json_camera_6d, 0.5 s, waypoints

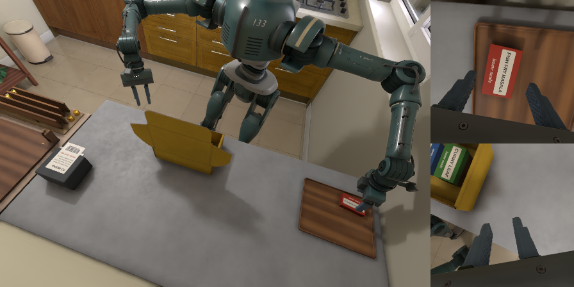R -292 -172 830, 6 84 54, -95 21 -23, 30. L 535 205 747, 7 63 78, -47 71 -53, 72. Base. Camera 762, 8 -55 -83
{"right": {"position": [-0.292, -0.172, 0.830], "rotation": [0.301, 0.500, -0.812, -0.952, 0.207, -0.225], "gripper": 0.030}, "left": {"position": [0.535, 0.205, 0.747], "rotation": [0.880, 0.327, -0.346, -0.470, 0.708, -0.527], "gripper": 0.072}, "base": [0.000, 0.000, 0.000]}

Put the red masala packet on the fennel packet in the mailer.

{"right": {"position": [-0.292, -0.172, 0.830], "rotation": [0.301, 0.499, -0.812, -0.952, 0.207, -0.225], "gripper": 0.030}, "left": {"position": [0.539, 0.235, 0.785], "rotation": [0.879, 0.328, -0.347, -0.472, 0.706, -0.528], "gripper": 0.072}, "base": [0.000, 0.000, 0.000]}
